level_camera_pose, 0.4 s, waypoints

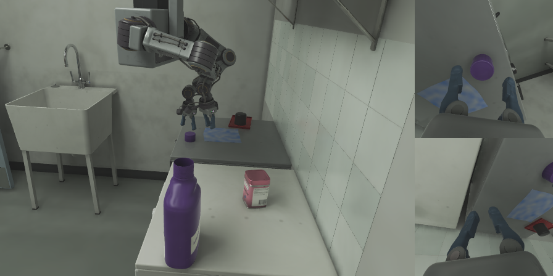R 33 460 1224, 19 97 13, -56 0 83, 18. L -75 552 1441, 0 100 0, -72 0 69, 72. Base. Camera 639, 2 39 92, 100 -4 0
R508615556519597513444500583018 L481638610500600500428500569072 B500500500

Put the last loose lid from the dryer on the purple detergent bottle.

L484653613
